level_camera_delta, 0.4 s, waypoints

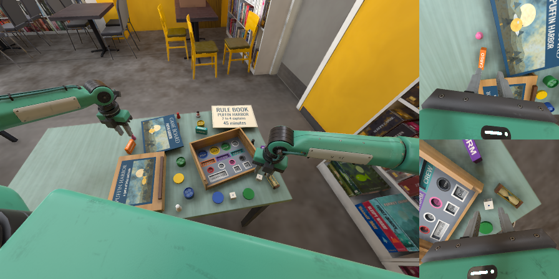R 218 571 283, 1 100 -1, 92 -1 -38, 38. L -378 512 447, 0 100 0, 99 0 -13, 32. Base. Camera 641, 0 78 62, 100 0 0

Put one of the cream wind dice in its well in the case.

R500519501501500501500 L477559501501498500500 B500500500
